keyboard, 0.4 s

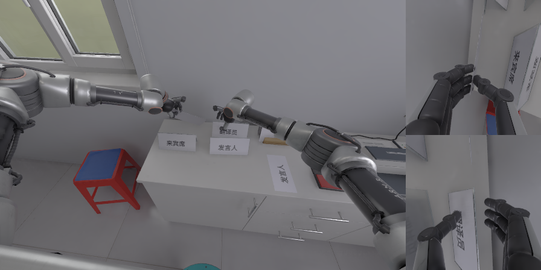R 107 558 650, -28 87 40, 10 -39 92, 44, tips 0 -32 145, 23 29 146, 0 29 147, -23 29 147. L -140 474 643, 23 84 49, -7 52 -85, 0, tips 0 7 144, 23 -6 146, 0 -7 146, -23 -6 146. Base. Camera 645, 0 71 70, 100 0 0

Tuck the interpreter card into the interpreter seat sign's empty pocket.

R> f10 x16 thumb 0 5 0 index 0 -6 0 middle 0 -7 0 ring 0 -7 0 L> d11 f13 w4
